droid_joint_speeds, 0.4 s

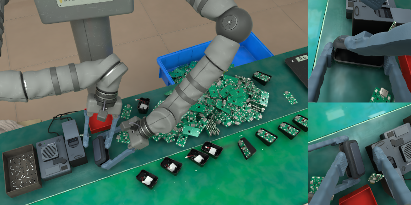R joints 73 14 -96 108 101 -135 -32, 478 -47 97, 38 -31 -87, -13 -95 29, 52. L joints 85 26 -134 92 15 21 -136, 478 -29 22, 0 -82 -58, -100 1 0, 96. Camera 940 1 940, -55 16 -82, 24 97 3

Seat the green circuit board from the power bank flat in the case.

[-0.19, -0.02, -0.01, -0.11, -0.27, 0.05, -0.10, 0.58, 0.01, 0.01, -0.01, -0.02, -0.02, 0.04, 0.00, 0.26]
